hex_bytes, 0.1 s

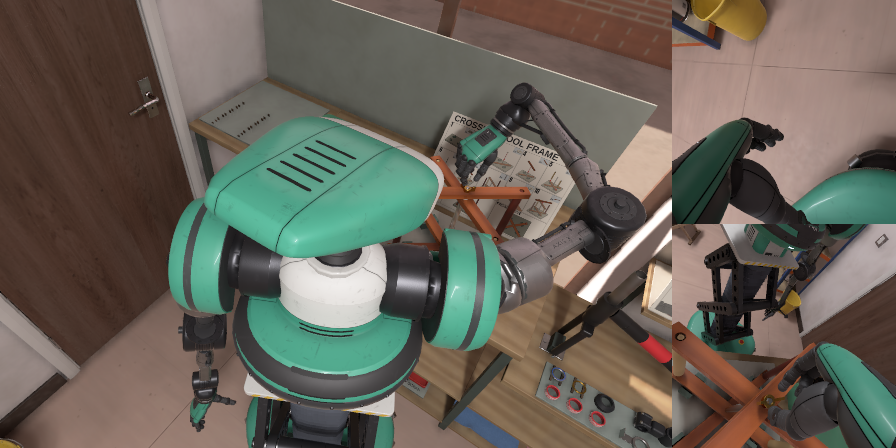R 380 664 752, 7 100 5, -90 8 -42, 10, tips 15 29 125, 15 64 125, 6 44 74, -10 40 66, -21 39 59. L -303 1384 400, 47 88 -1, 84 -45 29, 96, tips 15 12 123, 21 -106 124, 4 -106 125, -13 -107 122, -28 -104 102. Base. Camera 1829, 4 75 66, 100 -6 0

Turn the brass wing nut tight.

80480284480F81A832E8A7FC8127FF800800800800800800800800800800800800800800800800800800000800800800800800800800800800800800800800800800800800800
